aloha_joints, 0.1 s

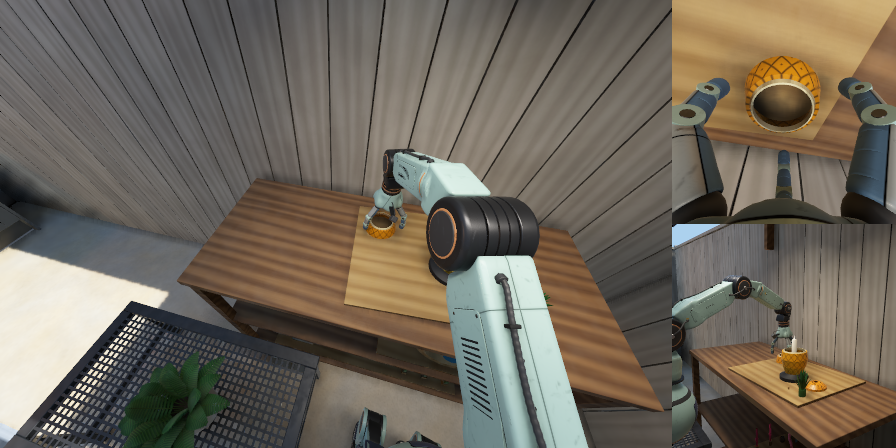R joints -24 52 56 -3 59 -58, 615 283 71, 10 5 -99, 12 99 6, 130, tips 0 -73 147, 64 36 147, -63 36 147. Torso joints 285. Base. Camera 44 238 672, 61 24 -76, 37 -93 0
[-0.423, 0.914, 0.973, -0.056, 1.027, -1.006, 0.92, 0.000, -0.073, 0.147, 0.064, 0.036, 0.147, -0.063, 0.036, 0.147, 0.285, 0.000, 0.000, 0.000]

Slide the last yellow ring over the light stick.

[-0.419, 0.941, 0.968, -0.057, 1.005, -1.000, 0.89, 0.000, -0.072, 0.147, 0.062, 0.035, 0.148, -0.061, 0.035, 0.148, 0.285, 0.000, 0.000, 0.000]
